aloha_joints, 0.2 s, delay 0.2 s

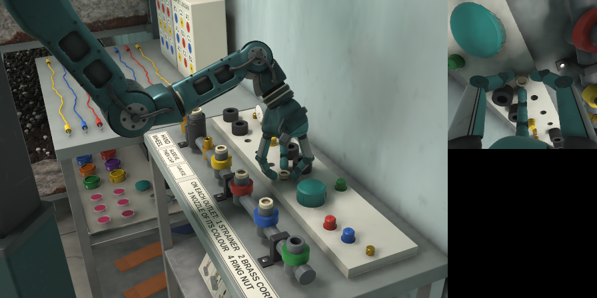R joints 47 21 86 -34 -85 -123, 342 -370 903, 0 0 -100, 30 96 0, 34, tips 0 -25 153, 22 12 152, -22 13 153. Torso joints 766. Base. Camera -560 -566 1468, 82 30 -48, 32 -95 -5
[0.818, 0.360, 1.500, -0.594, -1.485, -2.152, 0.23, 0.000, -0.025, 0.153, 0.022, 0.012, 0.152, -0.022, 0.013, 0.153, 0.766, 0.000, 0.000, 0.000]

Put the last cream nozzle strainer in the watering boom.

[0.818, 0.357, 1.477, -0.596, -1.462, -2.136, 0.22, 0.000, -0.024, 0.153, 0.021, 0.013, 0.153, -0.021, 0.012, 0.153, 0.766, 0.000, 0.000, 0.001]
